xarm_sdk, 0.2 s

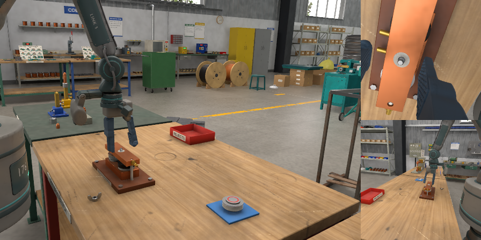R 424 37 101, 0 0 -100, -93 -37 1, 60. Base. Camera 444 -904 432, 20 95 -25, 98 -20 2
arm.set_servo_cartesian([424.1, 36.6, 101.0, 179.7, -0.1, -68.5])
arm.set_gripper_position(567)
base.move(0.0, 0.0, 0.0)

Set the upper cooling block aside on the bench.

arm.set_servo_cartesian([426.5, 37.5, 84.8, 179.7, -0.1, -68.5])
